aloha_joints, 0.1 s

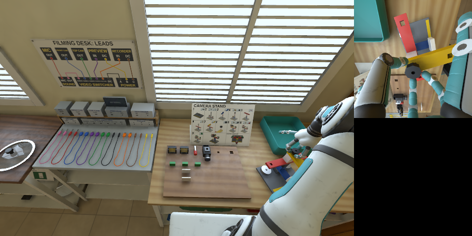R joints 44 40 87 0 53 -170, 495 -417 1021, -1 0 -100, -59 80 1, 43, tips 0 -30 146, 113 -36 129, 17 24 146, -17 24 146, -112 -36 129. Torso joints 772. Base. Camera 23 187 1720, 70 3 -71, 4 -100 0
[0.764, 0.695, 1.519, -0.001, 0.933, -2.970, 0.27, 0.000, -0.030, 0.146, 0.113, -0.036, 0.129, 0.017, 0.024, 0.146, -0.017, 0.024, 0.146, -0.112, -0.036, 0.129, 0.772, 0.000, 0.000, 0.000]

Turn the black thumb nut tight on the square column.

[0.766, 0.692, 1.525, 0.006, 0.926, -2.959, 0.22, 0.000, -0.027, 0.146, 0.112, -0.037, 0.129, 0.014, 0.020, 0.147, -0.015, 0.020, 0.146, -0.112, -0.036, 0.129, 0.772, 0.000, 0.000, 0.000]
